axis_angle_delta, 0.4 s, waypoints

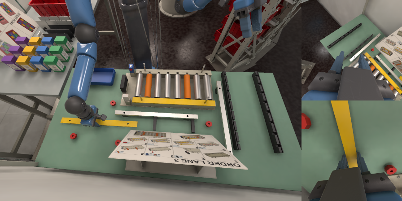R 507 -382 12, 0 0 -100, -94 34 0, 31. L 467 357 350, 61 22 -77, 34 -94 0, 47. Base. Camera 816 -119 730, -43 7 -90, 27 96 -6

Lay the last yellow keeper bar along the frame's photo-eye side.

right position: -0.4 1.5 6.5; rotation: 0.85 -0.53 0.00 0.9; gripper: 2.1
base: 0.0 0.0 0.0
